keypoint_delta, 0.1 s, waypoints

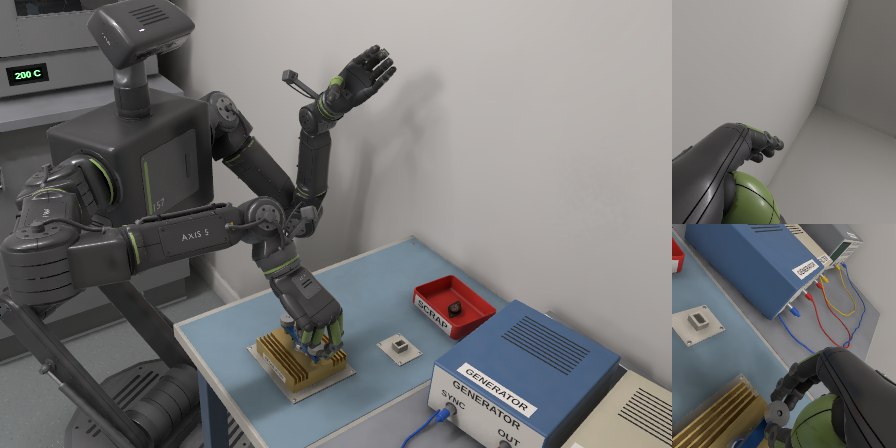R 4 685 752, 0 100 0, 81 0 -58, 19, tips 15 29 124, 24 63 126, 6 63 125, -10 43 56, -22 42 51. L 53 363 1109, 3 -33 -94, -67 69 -26, 96, tips 15 12 123, 21 -106 124, 4 -106 125, -13 -107 122, -28 -104 102. Base. Camera 756, 3 52 85, 100 -5 0

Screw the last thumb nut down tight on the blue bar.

R500500499521500500479500502t501506498i499495498m500498499r500500500l500500500 L500500500t500500500i500500500m500500500r500500500 B500500500
